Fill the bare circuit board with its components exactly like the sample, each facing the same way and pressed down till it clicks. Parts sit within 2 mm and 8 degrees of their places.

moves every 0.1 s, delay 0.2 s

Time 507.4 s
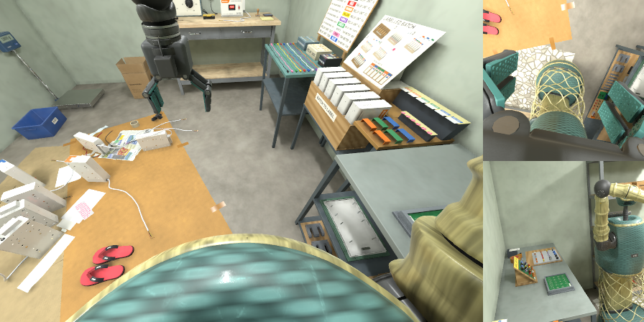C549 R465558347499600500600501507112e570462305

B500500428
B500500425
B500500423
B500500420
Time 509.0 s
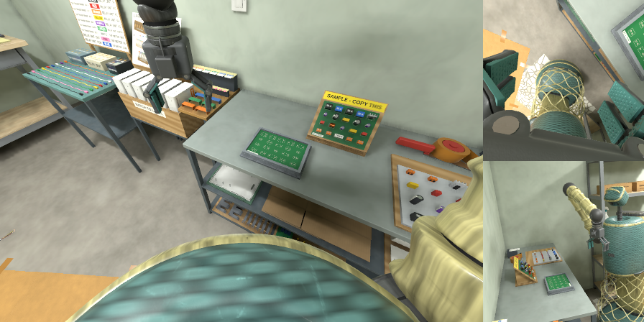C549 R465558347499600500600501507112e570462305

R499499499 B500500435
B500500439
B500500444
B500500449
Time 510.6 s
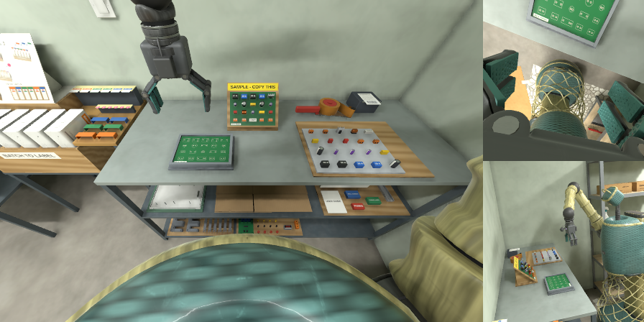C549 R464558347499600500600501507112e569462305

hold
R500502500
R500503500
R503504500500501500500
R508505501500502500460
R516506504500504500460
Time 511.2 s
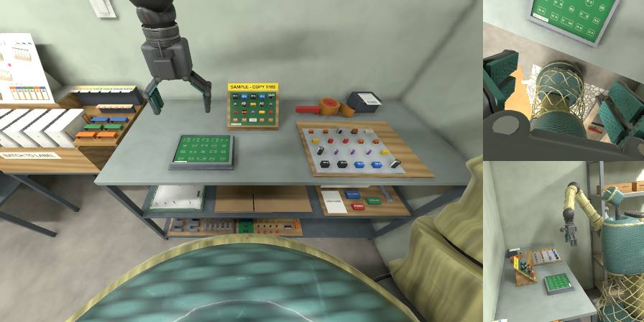C549 R465559347499600501600501507112e569462305

R524507506500506500460
R533508508500508500460e524501495
R539508509500510500479e529502494
R546509511500511500500e532502491
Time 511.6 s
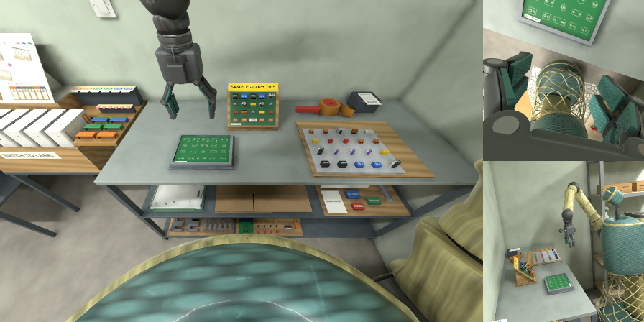C549 R473563349499600500600501500064e577462303

R549510512500512499500e533502489
R550510512500513499500e532503488
R550511512500512499500e531503487
R552512513500512499500e530504487
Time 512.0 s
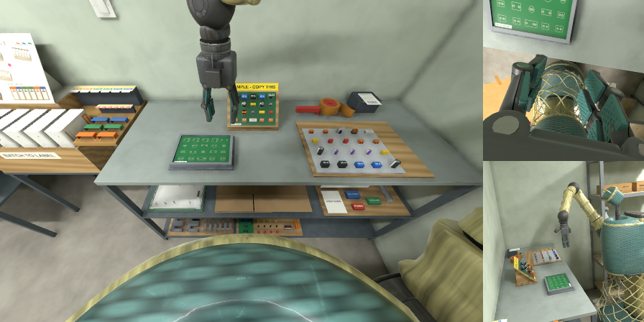C549 R491567353499600500599501485055e588463300

R552512512500513499500e529504487
R551512512501513499500e528505488
R550513512501513499500e526506488
R550514513500512499500e525507489
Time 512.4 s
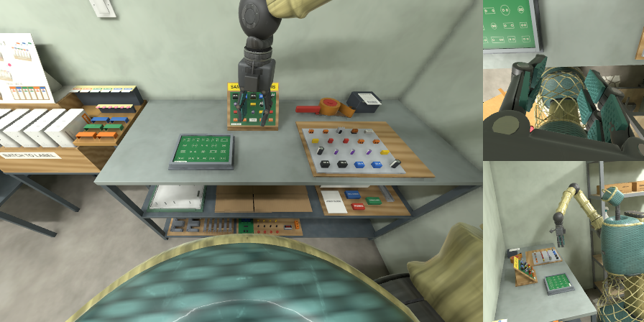C549 R516573359499600500593501463055e605466294

R550513513500512499500e524507489
R551513513500513499500e523507489
R551514512500513499500e522508490
R551515512500513498500e520508491
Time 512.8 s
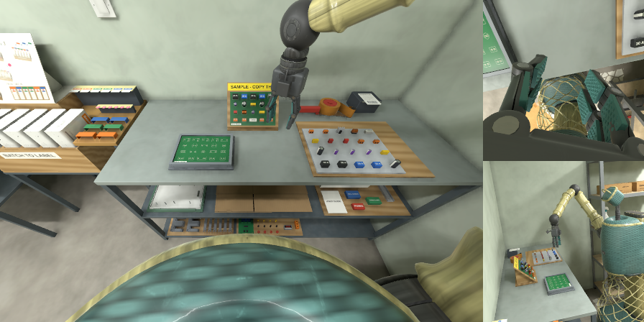C549 R539580365498600500584501446055e617470289

R551514512501513498500e519508491
R550514513501512499500e518509491
R550514513500512499500e517509493
R551514513500513499500e516509494
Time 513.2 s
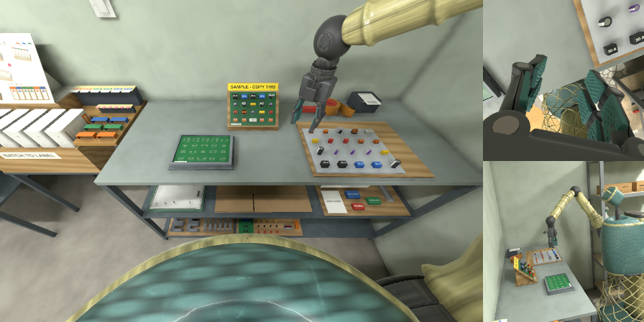C549 R561587370499600500572501431055e627475285

R551514513500513499500e515509494
R551513513501513499500e514509495
R551513513501512498500e514509496
R551513513500512498500e512509498
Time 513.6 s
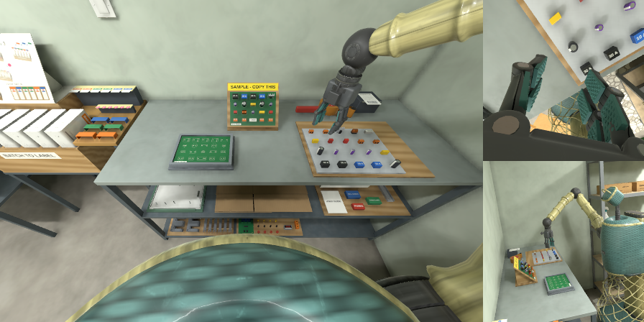C549 R583594376498600500558501418055e635480283

R551513512500513499500e511510499
R551512513500513499500e511510500
R551511513501513499500e511511501
R551511513501512499500e510511502
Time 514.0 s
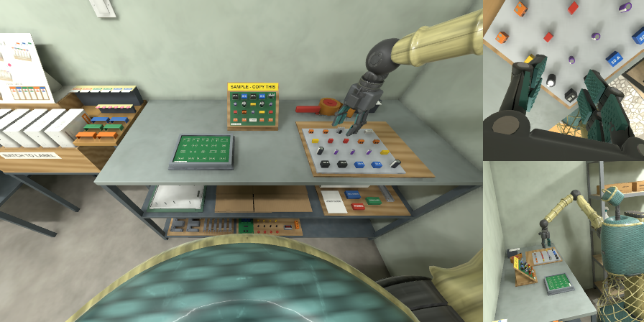C549 R603599380499600500543500410055e640484282

R551511513500512498500e509511504
R549510513500513498500e508512506
R548509512500512499500e508512505
R545508511501511499500e508511505
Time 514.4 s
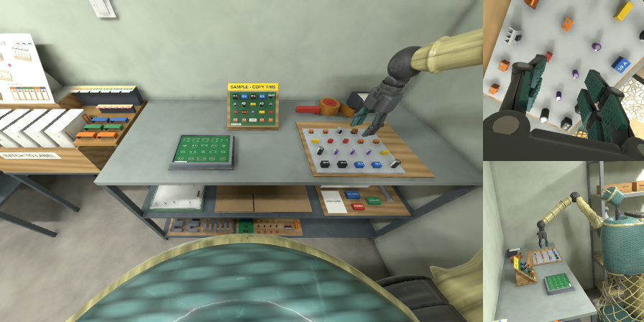C549 R628606386499600500523500403055e646491283

R541508510501510499500e507511506
R533507509500508499500e505510507
R526507507500507499500e504509507
R519507505501505499500
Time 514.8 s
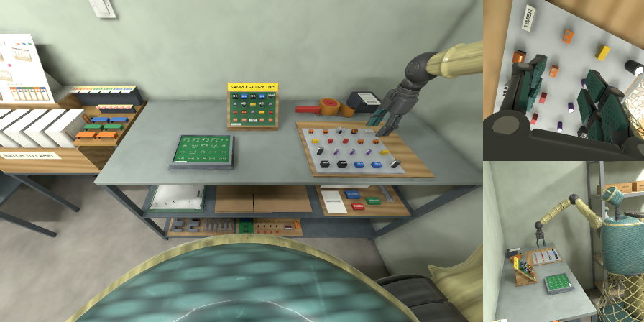C549 R645610390499600500508500400055e649495285

R513506503501503499500
R506505502500502499500
R502503501
R499502501
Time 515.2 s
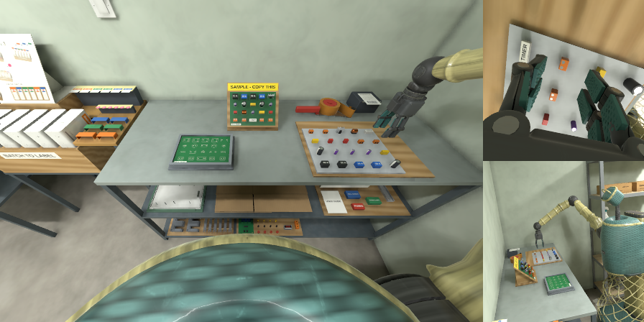C549 R655614393499600500500500400055e651499288

R499501500
R499500500
hold
hold
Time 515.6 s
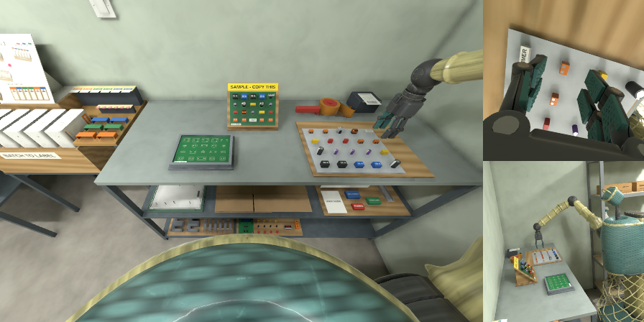C549 R655616393500600500499500400055e651499288

hold
hold
hold
R499498499
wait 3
R500502499500500500469
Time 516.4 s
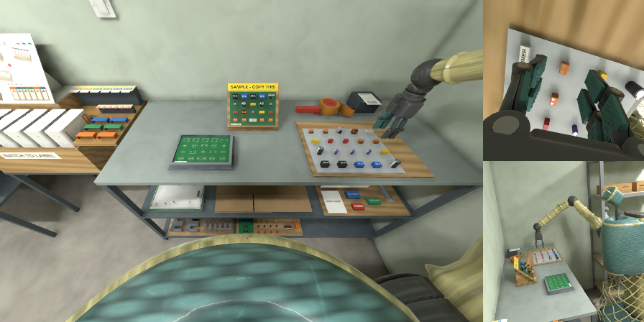C549 R655615393500600500499500400055e651499288

R500506498
R500512498e504506502
R500517499e504509504
R500519500e503509506
R500518500
